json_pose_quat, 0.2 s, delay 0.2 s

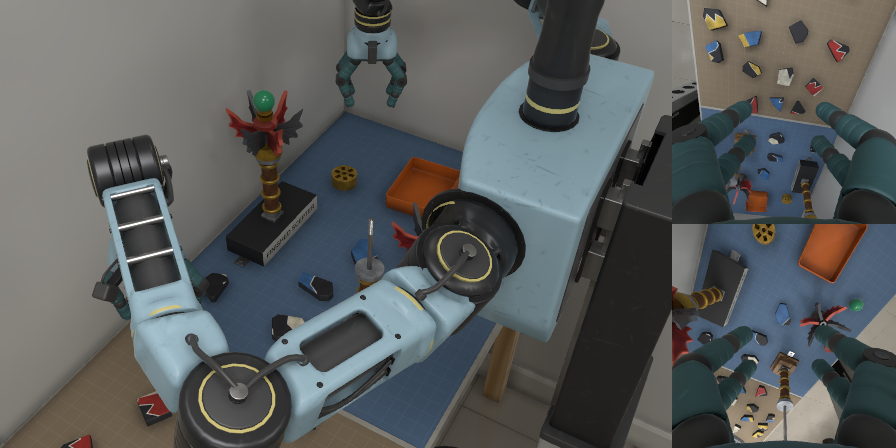R 417 -259 342, -1 0 -100, -88 -47 1, 54, tips 18 -35 131, 19 35 131, -19 36 131, -19 -36 131. L 403 329 371, 0 0 -100, 99 15 0, 56, tips 18 36 131, 19 -36 131, -19 -36 131, -19 36 131. Base. Camera -102 767 1107, 36 -63 -68, -87 -50 0
{"right": {"position": [0.417, -0.259, 0.342], "rotation": [0.001, 0.859, -0.513, -0.005], "gripper": 0.054, "thumb": [0.018, -0.035, 0.131], "index": [0.019, 0.035, 0.131], "middle": [-0.019, 0.036, 0.131], "ring": [-0.019, -0.036, 0.131]}, "left": {"position": [0.403, 0.329, 0.371], "rotation": [0.001, 0.651, 0.759, -0.001], "gripper": 0.056, "thumb": [0.018, 0.036, 0.131], "index": [0.019, -0.036, 0.131], "middle": [-0.019, -0.036, 0.131], "ring": [-0.019, 0.036, 0.131]}, "base": [0.000, 0.000, 0.000]}

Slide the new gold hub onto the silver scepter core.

{"right": {"position": [0.460, -0.306, 0.239], "rotation": [-0.001, 0.777, -0.629, 0.001], "gripper": 0.055}, "left": {"thumb": [0.018, 0.037, 0.131], "index": [0.019, -0.037, 0.131], "middle": [-0.019, -0.035, 0.131], "ring": [-0.019, 0.035, 0.131]}}
